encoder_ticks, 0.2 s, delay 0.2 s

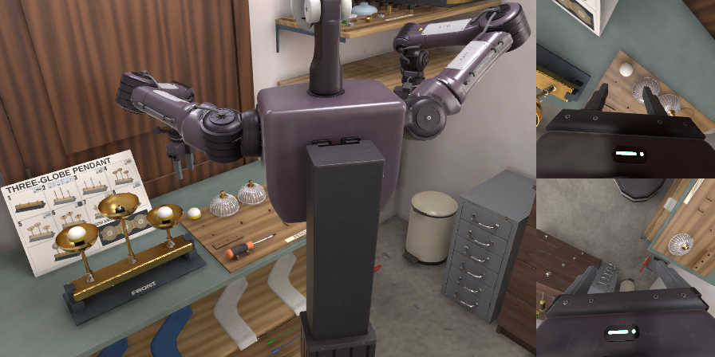R joints -23 129 23 109 -76 32 156, 424 -368 365, -7 -3 -100, 48 88 -6, 110. L joints 106 48 -127 75 -69 16 -3, 550 379 206, -1 0 -100, 87 -50 -1, 62. Torso joints 855. Base. Camera -841 215 933, 87 -8 -49, -11 -99 -4
1782,3516,2307,3290,1185,2410,3827,110,3256,2593,606,2906,1264,2234,2018,62,855,0,0,2048

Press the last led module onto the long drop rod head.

1782,3515,2306,3290,1185,2410,3827,110,3118,2561,614,2850,1375,2197,2030,62,855,0,0,2048
